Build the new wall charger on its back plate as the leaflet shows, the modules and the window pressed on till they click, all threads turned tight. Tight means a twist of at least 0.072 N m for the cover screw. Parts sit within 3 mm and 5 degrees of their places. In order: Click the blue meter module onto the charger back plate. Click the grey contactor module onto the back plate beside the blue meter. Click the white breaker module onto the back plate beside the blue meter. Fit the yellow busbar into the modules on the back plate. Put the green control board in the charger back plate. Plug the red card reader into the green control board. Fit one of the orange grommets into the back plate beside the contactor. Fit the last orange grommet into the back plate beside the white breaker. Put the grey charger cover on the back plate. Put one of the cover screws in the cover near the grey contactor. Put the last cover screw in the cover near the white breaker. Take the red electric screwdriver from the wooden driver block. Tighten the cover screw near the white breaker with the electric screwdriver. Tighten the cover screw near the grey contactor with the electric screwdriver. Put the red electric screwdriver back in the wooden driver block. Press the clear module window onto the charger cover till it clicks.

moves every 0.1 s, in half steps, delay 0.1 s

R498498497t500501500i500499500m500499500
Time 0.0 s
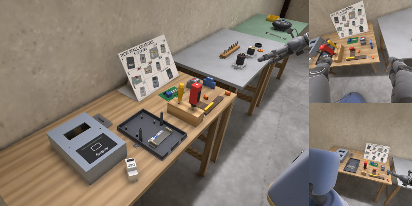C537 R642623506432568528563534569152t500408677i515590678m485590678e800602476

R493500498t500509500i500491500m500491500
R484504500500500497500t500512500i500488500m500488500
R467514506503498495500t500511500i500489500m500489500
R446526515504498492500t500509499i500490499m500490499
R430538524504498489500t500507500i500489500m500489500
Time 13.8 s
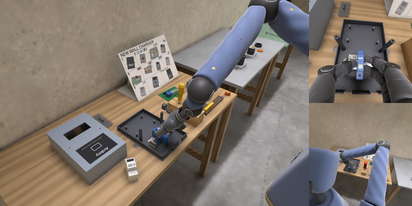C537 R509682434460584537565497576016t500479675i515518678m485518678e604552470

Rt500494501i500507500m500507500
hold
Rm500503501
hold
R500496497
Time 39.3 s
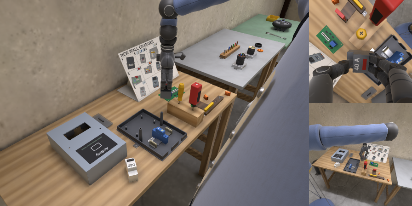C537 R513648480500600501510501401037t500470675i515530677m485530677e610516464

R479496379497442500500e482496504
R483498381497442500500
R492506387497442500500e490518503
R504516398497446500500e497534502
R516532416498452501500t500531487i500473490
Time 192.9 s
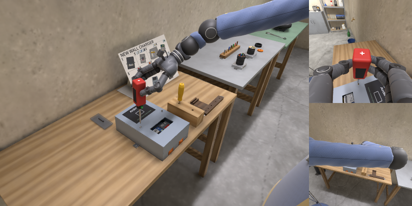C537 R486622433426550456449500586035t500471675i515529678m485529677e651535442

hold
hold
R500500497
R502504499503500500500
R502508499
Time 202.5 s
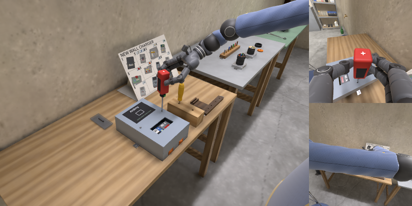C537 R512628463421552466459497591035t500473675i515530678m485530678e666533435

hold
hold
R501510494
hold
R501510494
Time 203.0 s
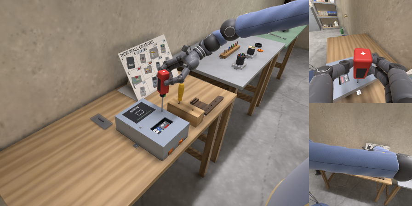C537 R512629463421552466459497591035t500473675i515530678m485530678e666533435

hold
R501510494
hold
hold
R501510494
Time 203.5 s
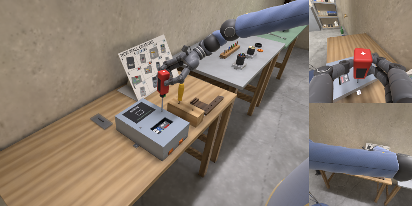C537 R512629463421552466459497591035t500473675i515530678m485530678e666534435

hold
hold
hold
hold
hold
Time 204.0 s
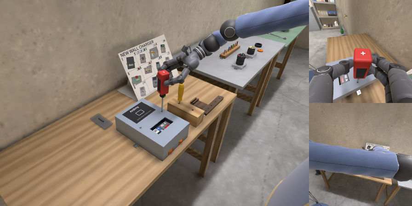C537 R512629463421552466459497591035t500473675i515530678m485530678e665534435

R501510494
hold
hold
hold
hold
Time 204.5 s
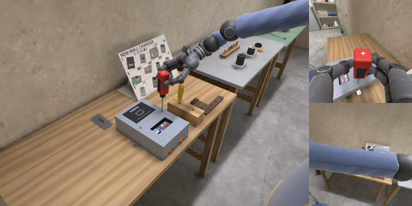C537 R512629463422552466458497591035t500473675i515530678m485531679e665534435

hold
Rm500471489
hold
hold
hold
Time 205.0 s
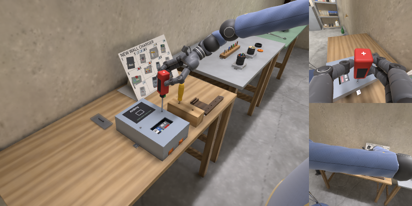C537 R512629463422552465457496590035t500473674i515531679m485531679e665534435

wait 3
R501510494
hold
hold
R501508494
R501504494
R501498494
R501492494
R501484494
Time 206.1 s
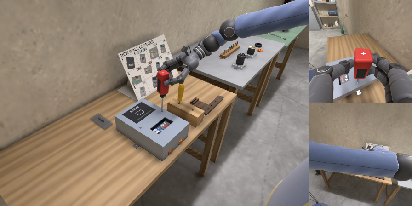C537 R511629463422552466458497591035t500473674i515531679m485531679e665534435

R501476494
R501466494
R501456494
R501442494500506503500
R501426494500512503500
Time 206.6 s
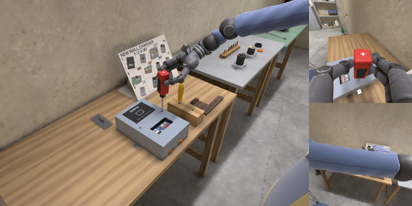C537 R510625463422552466458497591035t500473675i515530678m485530678e668532433

R512444493500520500500
R512440499500528500500
R527438505500538500500
R543444507500542500500
R567462508501544502500
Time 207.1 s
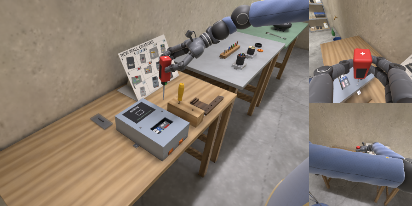C537 R515609463416552486481497598035t500472675i515530678m485530678e683528422

R583476511501546502500
R595488514501546502500e584498419
R599494519500546500500e577504417
R594502520500546500500e565502424
R588512518500546500500e555494434
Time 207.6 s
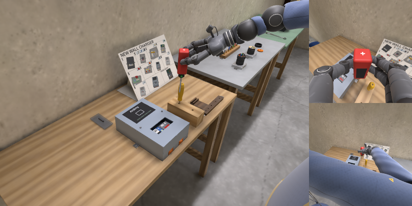C537 R535605468416552517518496598035t500472675i515530678m485530678e700526406

R566530512503544500500
R545548505503544500500
R522572498500544500500
R506584495500542500500
R498582494502534499500
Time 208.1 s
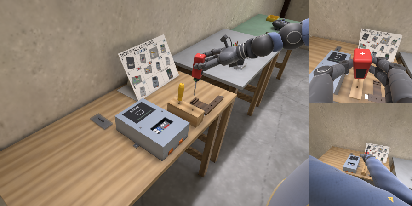C537 R551618473432552552559496581035t500472675i515530678m485530678e704526401

R497568492502526499500t500531486m500473490e457520552
R497544492502516499500
R498520494
R501504494500502500500
R501500494
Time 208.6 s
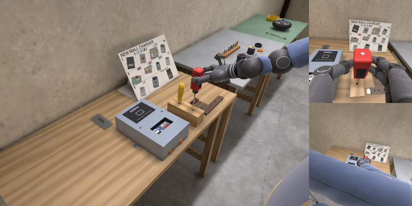C537 R551631473442552563571495570035t500472675i515530678m485530678e698529409

hold
hold
hold
hold
R502498496500498500500
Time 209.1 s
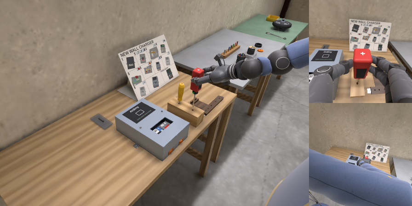C537 R551631473442552563571496570035t500472675i515530678m485530678e697529409

R502502496498496501500
R503508498498494501500
R503514498498494501500
R503518498
R500516497
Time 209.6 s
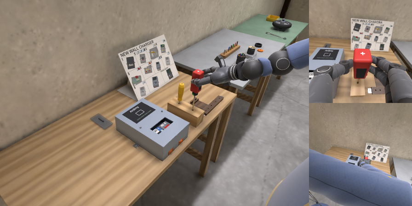C537 R552635473439552560569497573035t500472675i515530678m485530678e697529410

R499512496
R499508496
R502502496
hold
hold
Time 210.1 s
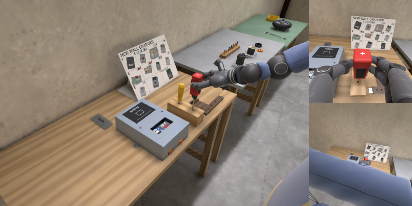C537 R551638473439552560569497573035t500472675i515530678m485530678e695529411

hold
R500506497
R500516497
R500532497
R500540497
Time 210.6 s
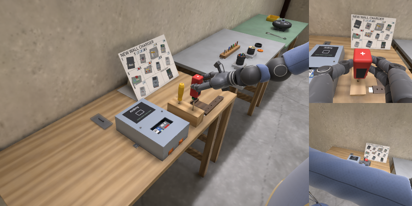C537 R552642473439552559568497573035t500472675i515530678m485530678e693530414

R500542497
R502536496
R499522496
R501510494
hold
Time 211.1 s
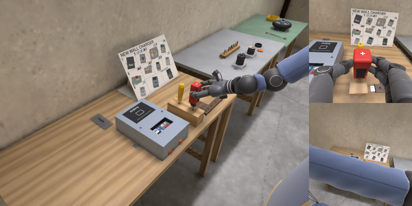C537 R551651473439552559568497573035t500472675i515530678m485530678e687531419

hold
hold
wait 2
R499496498
hold
hold
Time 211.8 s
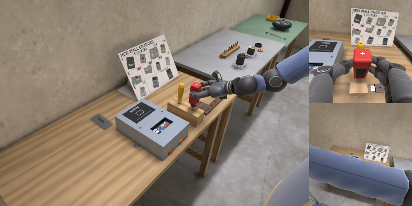C537 R551651473439552560569497573036t500472675i515530678m485530678e687531419

hold
Rt500516494i500486496m500486496
Rt500501500i500499500m500499500
Rt500499500i500501500m500501500
Rt500498500i500503500m500503500
R500496497t500497500i500504500m500504500
Rt500492500i500508499m500507499
Rt500487501i500510500m500510500
Rt500489501m500508500
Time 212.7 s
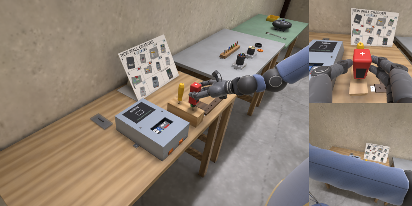C537 R551651473439552560569497573053t500463676i515538678m485538678e687531419

Ri500504500
hold
R502494496
R503490495
R508482491
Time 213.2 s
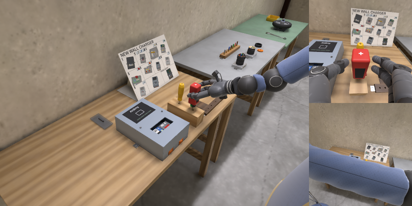C537 R552650473439552560569497573064t500456677i515542678m485543678e688531419

R512474486
R514464482
R515456480
R518450481
R518448481
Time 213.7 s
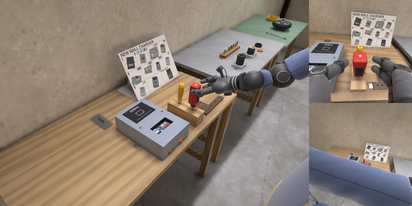C537 R555642469439552560569497573064t500456677i515542678m485543678e696528411

R513454484
R509466488
R504480492
R501492494
hold
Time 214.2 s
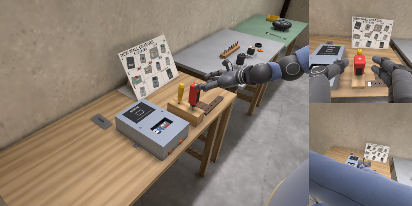C537 R557635467439552560569497573064t500456677i515542678m485543678e701526405

hold
R500496497t500497501i500503500m500502500
Rt500485504i500514503m500514503
Rt500472504i500531503m500531503
Rt500460500i500536501m500536501
Rt500466497i500534497m500534497
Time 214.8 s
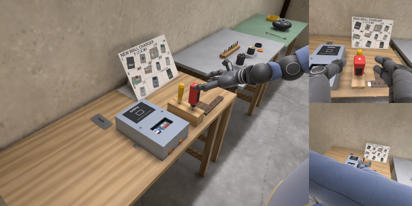C537 R558635467439552560569497573104t500437681i515563682m485563682e701525405

Ri500521496m500521496
Rt500490497i500511497
hold
Rt500499499
R495494497500496500500t500508500i500492500m500492500
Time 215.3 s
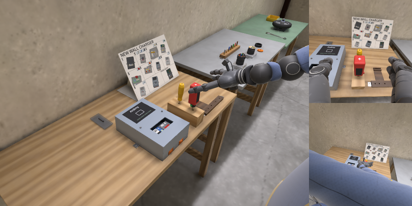C537 R557635467439552560569497573152t500408677i515590678m485590678e701526405

R488488497500490500500t500512500i500488500m500488500
R474478500499480498500t500511500i500488500m500489500
R459468499496466498500t500509499i500489499m500490499
R440462499495450497500t500507500i500489500m500489500
R423460499495438494500t500506500i500489500m500489500
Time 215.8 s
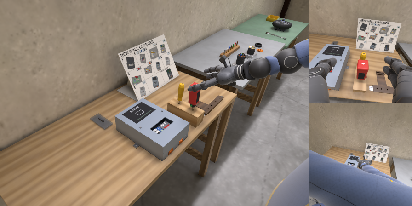C537 R550630467429553546554498584129t500423677i515574678m485575678e701524405

R409466501495432494500t500506500i500488500m500488500
R400476502497430492500t500507500i500488500m500489500
R397486502495430491500t500508500i500488500m500489500
R397492502497432490500t500508500i500488500m500488500
R400494500500436487500t500509500i500488500m500488500
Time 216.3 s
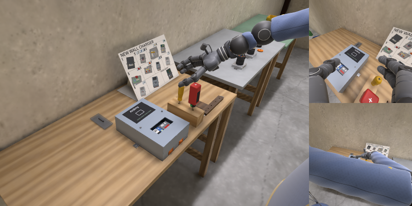C537 R526625467420559497496499600102t500433677i515556678m485558678e682529424

R406494497504442482500t500509499i500488494m500488496
R411492497507448479500t500509500i500488489m500488491
R415492496510454477500t500509500i500487483m500487485e351502576
R417492494515460473500t500509500i500489487m500488485e345484568
R419492495518462471500t500511493i500490492m500490490e337478562
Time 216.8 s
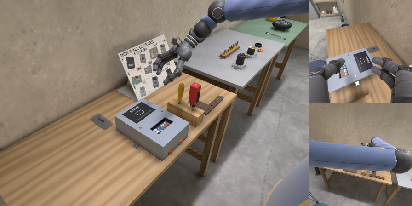C537 R503625466439572466450499587068t500446677i515536665m485537667e646531444

R421496493521460471500t500512489i500490498m500490496e332486551
R421502493523460471500t500512485i500494500m500494499e326478541
R421508493527460473500t500513487i500495500m500495500
R421518493530458474500t500510492i500497500m500496500
R425532493536456474500t500508497
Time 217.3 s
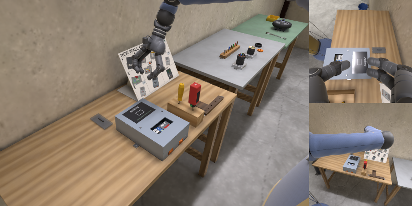C537 R483626465471589465423500564037t500466660i515525660m485526660e604525454

R423546492540452476500t500505500
R424560491542448479500t500505500
R427570491540444483500t500504500e344490480
R427574491538440490500t500506498i500497499m500497499
R427574494528438496500t500501499i500499499m500499499
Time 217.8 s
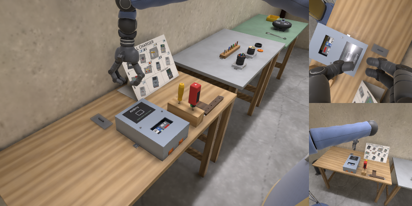C537 R464641464498599489403501523027t500474659i515524660m485523660e564520451

R429576494520434500500t500501500i500501500m500501500
R429576497511432501500t500499501i500501501m500501501
R431576496504430502500
R429576494501428502500
R429574497502430503500
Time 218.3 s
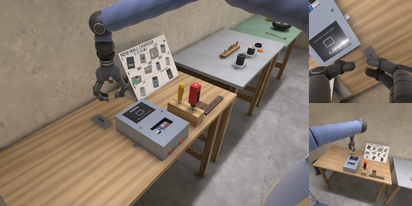C537 R445661464501600499407500463026t500475659i515523660m485523660e539529443

R435574495502436503500
R443570496504444502500
R459560497503458500500
R472548497501470502500
R489532499502484503500
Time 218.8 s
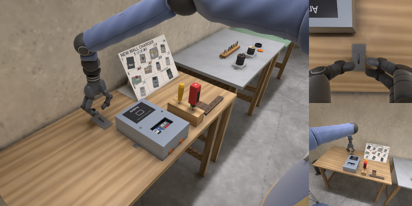C537 R430679463501600499436500424025t500475659i515523661m485523660e520539433

R497516500
R503506498
hold
hold
hold
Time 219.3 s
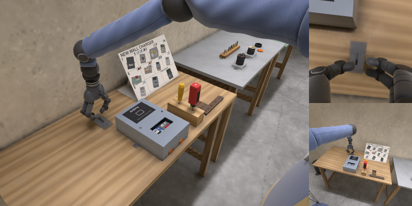C537 R429683463500600500439500421025t500475659i515523661m485523660e520541432

R501500502500502500500
R505506506500504500500
R507516509500506500500
R507524509500506500500
R505530506
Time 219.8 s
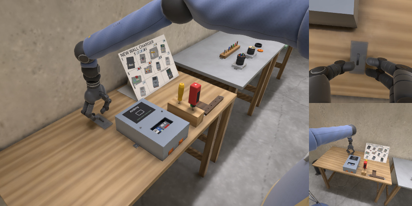C537 R430685465500600500437500422025t500475659i515523661m485523660e520543432

R503532500
R503528498
R502520496
R503512498
R502506496
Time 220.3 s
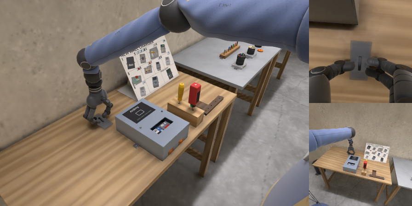C537 R430694466500600500436500423025t500475659i515523661m485523660e518550430

R500500497
Re483506488
hold
hold
Rt500505500i500495500m500495500
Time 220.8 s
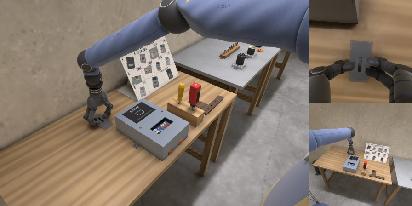C537 R430695466500600500436500423025t500475659i515523661m485523660e517549429

hold
Rt500505500i500494500m500495500
Rt500503500i500494500m500495500
Rt500503500i500494500m500495500
Rt500503500i500494500m500495500
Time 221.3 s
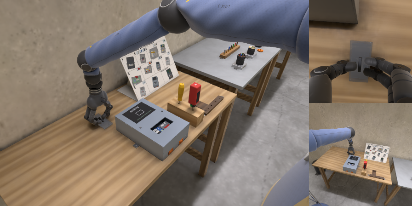C537 R430695466500600500436500423013t500481659i515516661m485517660e517549429

Rt500503500i500494500m500494500
Rt500504500i500494500m500495500
Rt500499500i500498500m500494500
Rt500501499i500498499m500498499
Rt500506496i500495496m500495496
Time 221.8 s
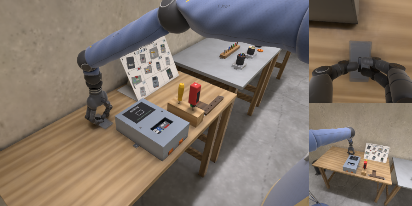C537 R430695466500600500436500423005t500483659i515510661m485510661e517549429

Rt500511493i500492494m500493494
Rt500512493i500491494m500492495
R502494496t500512494i500490495m500492496
R502490496
R502484499502502499500
